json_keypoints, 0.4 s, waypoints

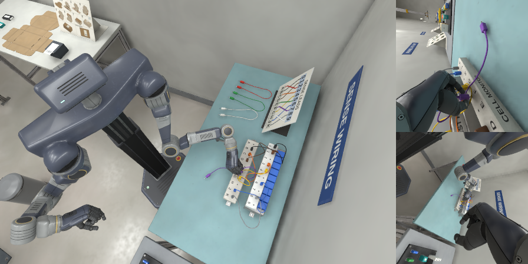R 281 -303 347, 56 10 -82, -18 98 0, 14, tips 15 26 124, 15 68 125, 6 43 74, -10 40 66, -22 39 59. L 499 307 71, 68 20 -71, -28 96 0, 6, tips 15 -32 124, 15 -62 126, 7 -43 74, -10 -40 66, -21 -39 59. Base. Camera 664 17 1222, -39 23 -89, 69 71 -12
{"right": {"points": [213.3, -315.4, 445.9, 284.0, -320.1, 347.5, 277.9, -286.3, 347.4], "thumb": [15.1, 26.3, 124.3], "index": [15.5, 67.9, 125.3], "middle": [6.1, 43.3, 74.2], "ring": [-9.6, 40.5, 66.0], "little": [-21.6, 39.2, 59.5]}, "left": {"points": [418.0, 283.4, 155.6, 495.8, 319.4, 70.6, 502.9, 294.8, 70.5], "thumb": [14.8, -31.9, 124.2], "index": [15.3, -61.7, 125.7], "middle": [6.7, -43.2, 73.9], "ring": [-9.8, -40.1, 66.4], "little": [-21.2, -39.3, 59.3]}, "base": [0.0, 0.0, 0.000]}

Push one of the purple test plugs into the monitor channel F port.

{"right": {"points": [213.3, -315.3, 445.8, 284.0, -320.0, 347.4, 277.9, -286.4, 347.4], "thumb": [15.3, 25.9, 124.2], "index": [15.4, 67.6, 125.1], "middle": [6.1, 43.2, 74.2], "ring": [-9.7, 40.4, 65.7], "little": [-21.1, 39.3, 59.1]}, "left": {"points": [418.2, 283.4, 155.3, 496.9, 316.6, 70.5, 502.5, 297.4, 70.5], "thumb": [14.9, -38.6, 123.5], "index": [16.5, -52.2, 124.2], "middle": [6.7, -43.1, 73.8], "ring": [-9.9, -40.6, 66.3], "little": [-21.0, -39.3, 59.3]}, "base": [0.2, 0.0, 0.000]}
